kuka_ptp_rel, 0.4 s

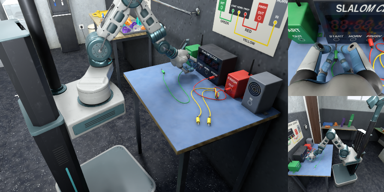R joints -50 70 32 125 -4 -26 130, 659 -23 59, 74 -19 -64, -62 -57 -54, 15, tips 0 -17 158, 16 0 157, 0 18 158, -18 0 158. Torso joints 540. Base. Camera -185 -718 614, 47 66 -58, 80 -60 -4

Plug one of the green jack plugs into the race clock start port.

PTP_REL {A1 1.56, A2 -1.85, A3 1.62, A4 -3.43, A5 0.10, A6 1.78, A7 0.18}
GRIP(0.5)
SET_ring({ring_x 0.6, ring_y 0.0, ring_z -1.0})
